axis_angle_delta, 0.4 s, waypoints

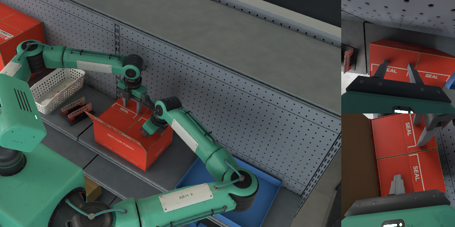R 549 -84 137, 1 43 -90, 100 -2 1, 0. L 631 38 138, 0 0 -100, -3 -100 0, 56. Base. Camera -235 -583 1182, 63 32 -71, 53 -84 9

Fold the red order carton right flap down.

right position: -0.1 0.0 0.5; gripper: 0.0
left position: -0.1 -2.6 -0.3; rotation: -0.26 -0.31 0.91 0.1; gripper: 9.1
base: 0.0 0.0 0.0
